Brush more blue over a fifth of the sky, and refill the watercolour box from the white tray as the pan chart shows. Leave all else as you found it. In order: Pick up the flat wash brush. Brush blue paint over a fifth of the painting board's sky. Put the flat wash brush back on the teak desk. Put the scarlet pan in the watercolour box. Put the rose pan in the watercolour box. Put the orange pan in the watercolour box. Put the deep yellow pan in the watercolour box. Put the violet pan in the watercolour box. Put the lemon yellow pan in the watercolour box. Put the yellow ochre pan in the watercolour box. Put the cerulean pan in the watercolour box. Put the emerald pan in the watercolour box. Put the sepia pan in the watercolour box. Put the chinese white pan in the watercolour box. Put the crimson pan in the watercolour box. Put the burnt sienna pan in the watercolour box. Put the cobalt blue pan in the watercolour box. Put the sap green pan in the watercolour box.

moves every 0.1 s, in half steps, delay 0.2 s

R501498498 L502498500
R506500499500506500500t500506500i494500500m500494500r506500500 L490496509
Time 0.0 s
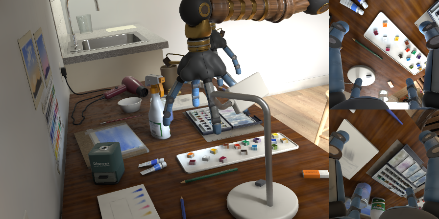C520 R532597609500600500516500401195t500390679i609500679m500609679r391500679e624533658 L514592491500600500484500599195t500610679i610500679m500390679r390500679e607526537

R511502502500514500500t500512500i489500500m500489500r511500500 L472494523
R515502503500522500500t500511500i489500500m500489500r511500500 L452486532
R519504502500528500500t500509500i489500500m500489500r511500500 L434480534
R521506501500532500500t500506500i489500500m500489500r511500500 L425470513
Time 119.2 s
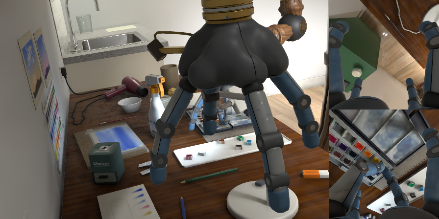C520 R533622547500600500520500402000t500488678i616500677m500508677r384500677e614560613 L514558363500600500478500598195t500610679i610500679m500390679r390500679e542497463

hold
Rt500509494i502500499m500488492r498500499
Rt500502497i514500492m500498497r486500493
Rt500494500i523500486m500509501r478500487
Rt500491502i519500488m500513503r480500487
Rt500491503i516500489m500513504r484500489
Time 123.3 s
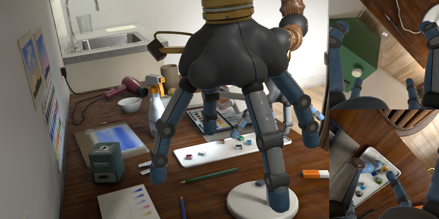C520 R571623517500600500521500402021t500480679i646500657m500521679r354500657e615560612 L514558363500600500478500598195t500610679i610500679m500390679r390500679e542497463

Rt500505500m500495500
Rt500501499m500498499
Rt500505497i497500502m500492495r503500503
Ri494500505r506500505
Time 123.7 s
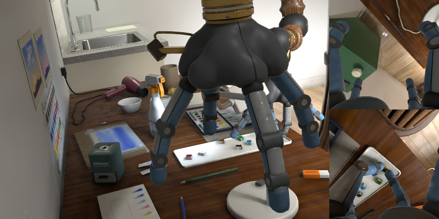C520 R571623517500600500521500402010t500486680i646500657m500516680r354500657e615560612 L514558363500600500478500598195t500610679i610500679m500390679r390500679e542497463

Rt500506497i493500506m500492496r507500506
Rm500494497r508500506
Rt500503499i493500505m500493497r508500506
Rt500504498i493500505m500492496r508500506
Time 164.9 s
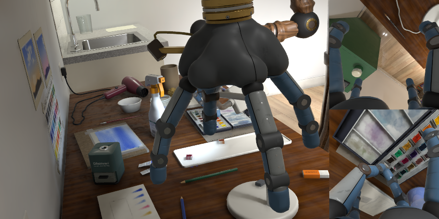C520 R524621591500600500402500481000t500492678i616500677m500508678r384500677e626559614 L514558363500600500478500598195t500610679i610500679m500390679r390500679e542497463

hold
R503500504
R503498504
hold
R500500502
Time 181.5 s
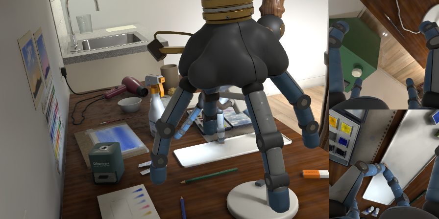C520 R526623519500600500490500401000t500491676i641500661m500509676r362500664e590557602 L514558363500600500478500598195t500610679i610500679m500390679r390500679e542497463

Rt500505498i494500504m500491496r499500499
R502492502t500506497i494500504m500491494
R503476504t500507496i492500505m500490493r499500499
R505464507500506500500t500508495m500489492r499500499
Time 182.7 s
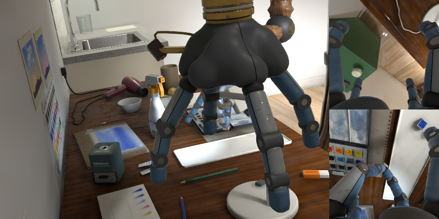C520 R532616530500600500456499410000t500491678i618500676m500508677r370500671e600559608 L514558363500600500478500598195t500610679i610500679m500390679r390500679e542497463

R477490581500536500500
R474488587500536500500
R470488590502534500500
R472488588502534500500
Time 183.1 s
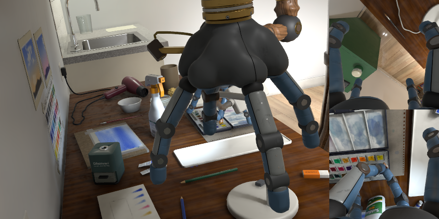C520 R528615547500600499433499425000t500491678i616500677m500508677r377500675e608560611 L514558363500600500478500598195t500610679i610500679m500390679r390500679e542497463

R474488585500534500500
R479492582502534500500
R483494580502534500500e512500496
R489498579502536502500
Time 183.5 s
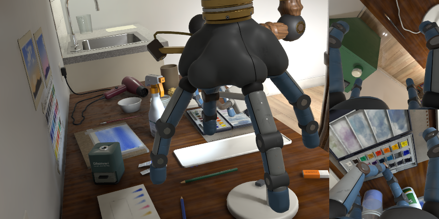C520 R521613566500600499416500446000t500491678i616500677m500508677r377500675e613560613 L514558363500600500478500598195t500610679i610500679m500390679r390500679e542497463

R492502576502536502500
R493510568500530500500
R493520558500526500500
R497528541502520500500
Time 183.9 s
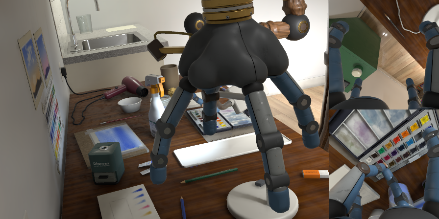C520 R518613582500600500405500470000t500491678i616500677m500507677r377500675e617560613 L514558363500600500478500598195t500610679i610500679m500390679r390500679e542497463

R499530520
R501524508
R503510504500500502500
R502500502
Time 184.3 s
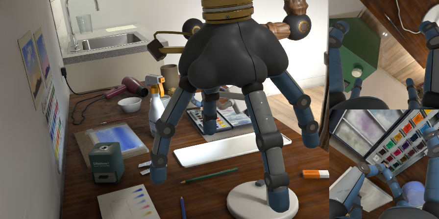C520 R517619590501600500402501481000t500491678i616500677m500507677r377500675e618560613 L514558363500600500478500598195t500610679i610500679m500390679r390500679e542497463

hold
hold
R500502502
R500504502
R500504502
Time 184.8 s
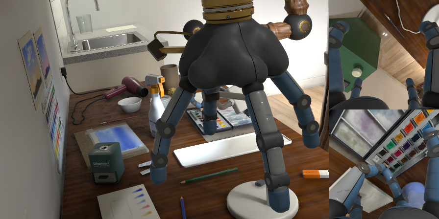C520 R518619590500600500402500481000t500491678i616500677m500507677r377500675e619560613 L514558363500600500478500598195t500610679i610500679m500390679r390500679e542497463

hold
hold
R502500502
hold
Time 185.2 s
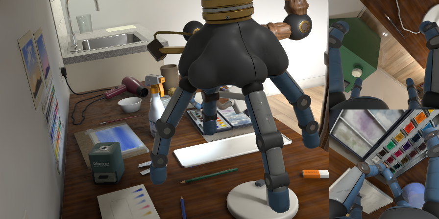C520 R517620590500600500402500481000t500491678i616500677m500507677r377500675e619560613 L514558363500600500478500598195t500610679i610500679m500390679r390500679e542497463

hold
R501502504
R501504504i499500500r494500496
R502504502t500511493
R502504502
hold
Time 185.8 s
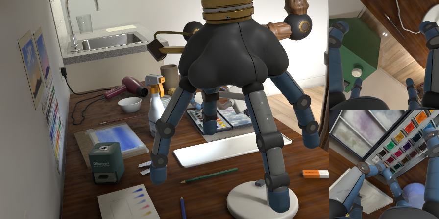C520 R517621590500600500402500481000t500491678i616500677m500507677r377500675e619560613 L514558363500600500478500598195t500610679i610500679m500390679r390500679e542497463

hold
hold
Rt500509494i503500499m500488491r493500496
Rt500501497i514500493m500498496r493500495
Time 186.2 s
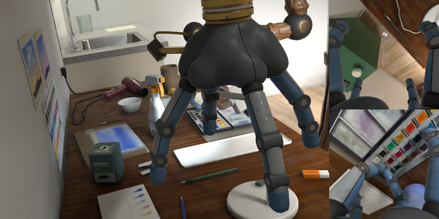C520 R517621590500600500402500481000t500491678i615500677m500507677r376500674e619560613 L514558363500600500478500598195t500610679i610500679m500390679r390500679e542497463

Rt500491501i525500485m500509501r485500489
R500500502t500488502m500513503r480500484
Ri516500489m500513504r480500484
Ri510500492
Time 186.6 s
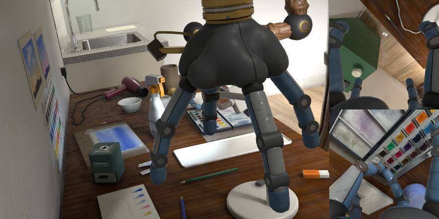C520 R517621590500600500402500481004t500487677i633500668m500511676r371500671e619560613 L514558363500600500478500598195t500610679i610500679m500390679r390500679e542497463

Rt500499500m500503500r491500492
Rr495500496
R504490499i503500498r495500496
R505472495
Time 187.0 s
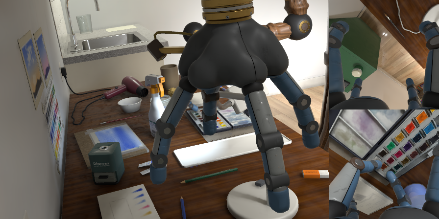C520 R517621590500600500402500481022t500479679i644500659m500521679r357500661e619560613 L514558363500600500478500598195t500610679i610500679m500390679r390500679e542497463

R515466479500504500500i502500498r499500499
R529470457500506500500r499500499
R541482439500508500500
R548492425500510498500
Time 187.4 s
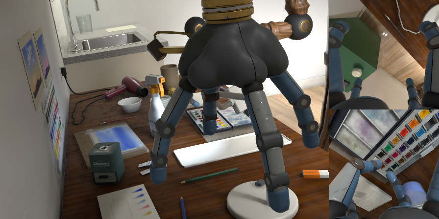C520 R520616586500600500401500483022t500479679i646500657m500521678r355500659e620560613 L514558363500600500478500598195t500610679i610500679m500390679r390500679e542497463

R553500418500510498500
R553502418498510500500
R551502419498510500500
R553502418498510500500
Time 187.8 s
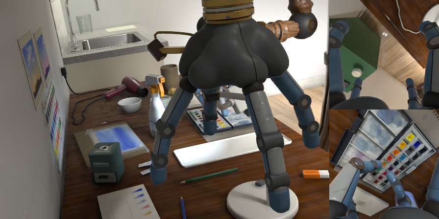C520 R531615569500600501400500491022t500479679i646500657m500521678r355500659e624559613 L514558363500600500478500598195t500610679i610500679m500390679r390500679e542497463

R553502418498510500500
R553502418498510498500
R551500419498510498500
R551500419498510500500
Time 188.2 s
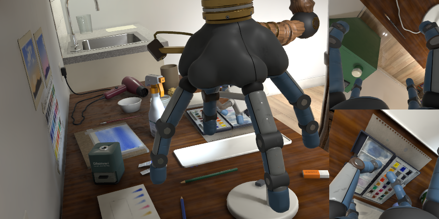C520 R542615550499600501400499499022t500479679i646500657m500521678r355500659e626559613 L514558363500600500478500598195t500610679i610500679m500390679r390500679e542497463

R551502419498508500500
R551502419498508498500
R548502425498510498500
R542506434498508500500
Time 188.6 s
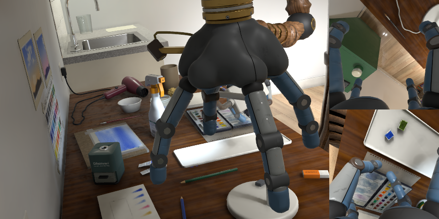C520 R554616532499600501400499507022t500479679i646500657m500521678r355500659e621559611 L514558363500600500478500598195t500610679i610500679m500390679r390500679e542497463

R532514450498506500500
R519520470
R508518487496502499500
R504508497
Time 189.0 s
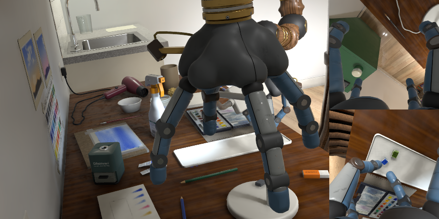C520 R563618518499600502401499513022t500479679i646500657m500521678r355500659e613560609 L514558363500600500478500598195t500610679i610500679m500390679r390500679e542497463

hold
hold
hold
R498504502
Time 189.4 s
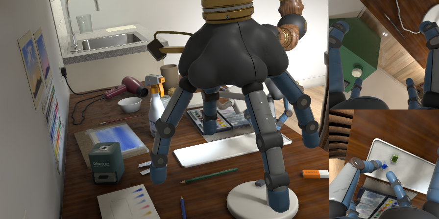C520 R563620517500600500401500514022t500479679i646500657m500521678r355500659e613560609 L514558363500600500478500598195t500610679i610500679m500390679r390500679e542497463

R499510504
R499512504
R501512504
R501508504
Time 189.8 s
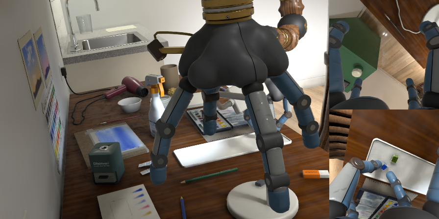C520 R563622517500600500401500514022t500479679i646500657m500521678r355500659e613560609 L514558363500600500478500598195t500610679i610500679m500390679r390500679e542497463

hold
R500500502
hold
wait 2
Rt500505500m500496500r499500499
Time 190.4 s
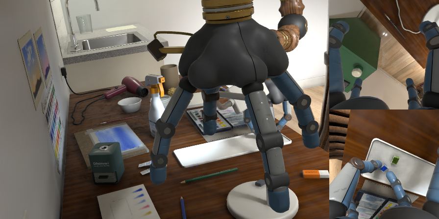C520 R563623518500600500401500514022t500479679i646500657m500521678r355500659e613560609 L514558363500600500478500598195t500610679i610500679m500390679r390500679e542497463

hold
Rt500505500m500496500
Rt500505500m500495500
Rt500505500
Rt500505500m500495500
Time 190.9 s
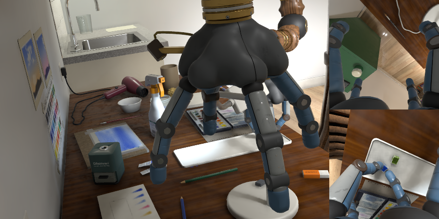C520 R563623518500600500401500513013t500485679i646500657m500517679r356500659e613560609 L514558363500600500478500598195t500610679i610500679m500390679r390500679e542497463

Rt500502498m500497498
Rt500505496i496500504m500492495r501500500
Ri494500506r502500502
R502500502t500505498i494500505m500493497r502500502
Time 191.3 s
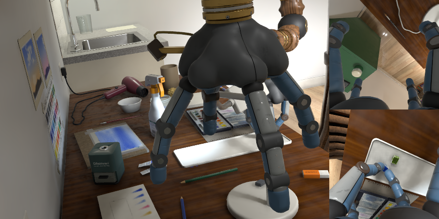C520 R563623518500600500401500513006t500488679i646500657m500514679r356500660e613560609 L514558363500600500478500598195t500610679i610500679m500390679r390500679e542497463

Rt500503499m500494498r501500501
Rt500504499i497500502m500493497r502500502
Rt500504498i499500500m500492496r504500503
R502492502t500505497i501500500m500491495r504500503
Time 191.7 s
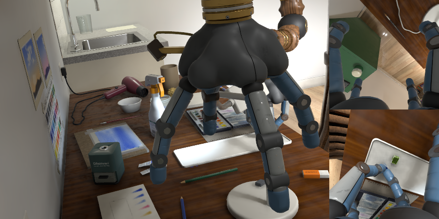C520 R563623518500600500401500514000t500492677i636500666m500510677r360500663e613560609 L514558363500600500478500598195t500610679i610500679m500390679r390500679e542497463

R500478502t500506497i501500499m500490494r503500503
R491466510t500507496i501500499m500489493r505500503
R479460522500496500500i497500502m500488493
R461470537500494500500t500508495i494500504m500487492r503500502
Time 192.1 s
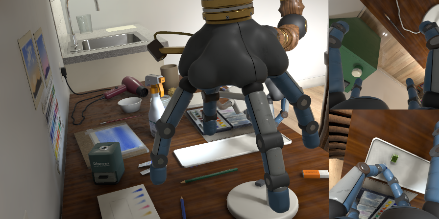C520 R562620518500600500401500513000t500492677i634500667m500509677r364500666e613560609 L514558363500600500478500598195t500610679i610500679m500390679r390500679e542497463

R443490550500492500500t500509494i493500504m500486491r498500499
R435506559502488500500t500510494i494500503r497500498
R433512564502486500500i494500503r498500499
R436508567500482500500i493500504
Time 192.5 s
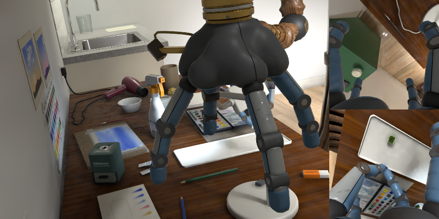C520 R552616526500600500400500508000t500492677i628500671m500509677r371500671e614560610 L514558363500600500478500598195t500610679i610500679m500390679r390500679e542497463

R436498569500478502500i492500504
R438490567500478502500
R438482565502482502500
R444488556502486502500i497500501r499500499
